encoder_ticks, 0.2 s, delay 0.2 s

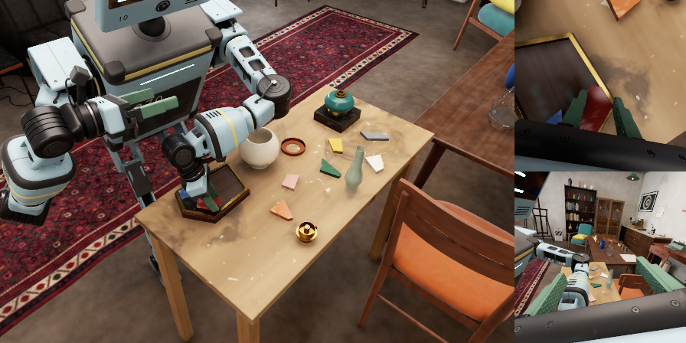R joints 90 40 -14 104 -56 73 -44, 470 -167 1260, 4 100 -7, 94 -2 34, 110. L joints 111 -4 -97 92 -108 103 152, 430 -47 839, 20 30 -93, 83 -56 0, 41. Torso joints 386. Base. Camera 1126 -442 1725, -56 45 -70, 62 78 0
3070,2500,1894,3235,1405,2879,1543,110,3306,2000,948,3091,820,3218,3777,41,386,0,0,2048

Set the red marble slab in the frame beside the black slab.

3070,2500,1894,3235,1405,2879,1543,110,3303,1999,949,3087,825,3223,3786,31,386,0,0,2048
